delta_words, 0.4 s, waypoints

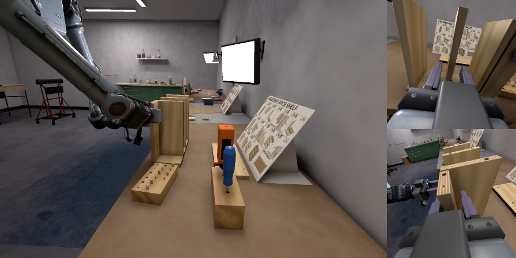R -150 169 740, 8 25 96, 100 0 -9, 45. L -179 230 887, 100 0 -8, -8 1 -100, 45. Base. Camera 1227, 1 28 96, 100 -2 0

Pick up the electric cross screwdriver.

R left 5 up 16 near 63 tipnear 1 L away 1 tipaway 0 B500500500
